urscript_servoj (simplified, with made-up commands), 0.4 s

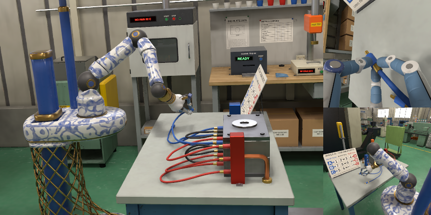R joints -25 51 -52 124 113 79 37, 562 26 932, 58 56 -59, -43 -40 -81, 10, tips 0 -18 142, 10 2 143, -11 3 143. Torso joints 560. Base. Camera 508 -2113 1525, -4 97 -26, 100 2 -6
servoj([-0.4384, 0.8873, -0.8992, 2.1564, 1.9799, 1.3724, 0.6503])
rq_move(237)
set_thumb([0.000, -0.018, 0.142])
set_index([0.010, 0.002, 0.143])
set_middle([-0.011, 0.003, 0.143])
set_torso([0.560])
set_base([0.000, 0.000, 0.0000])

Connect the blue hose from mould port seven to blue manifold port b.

servoj([-0.6339, 0.7335, -1.0491, 2.2052, 1.9214, 1.0411, 0.9652])
rq_move(255)
set_thumb([0.000, -0.010, 0.138])
set_index([-0.010, -0.004, 0.131])
set_middle([0.009, -0.004, 0.131])
